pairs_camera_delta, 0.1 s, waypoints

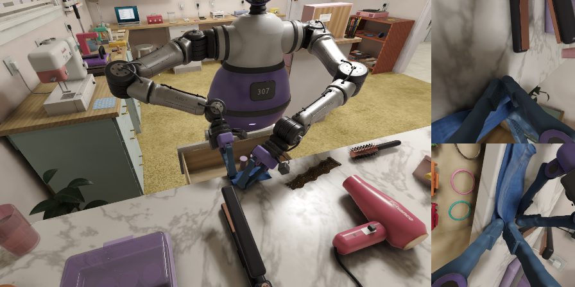R 53 91 694, 26 95 -16, 18 -21 -96, 2. L 84 123 659, -63 77 10, -58 -39 -71, 0. Camera 694, -3 -79 -61

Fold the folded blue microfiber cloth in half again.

R: position x=+0 y=+6 z=+5 rotation rx=+0.1 ry=+0.0 rz=+0.0 grip=-2 | L: position x=-1 y=-5 z=-4 rotation rx=-0.3 ry=+0.1 rz=-0.1
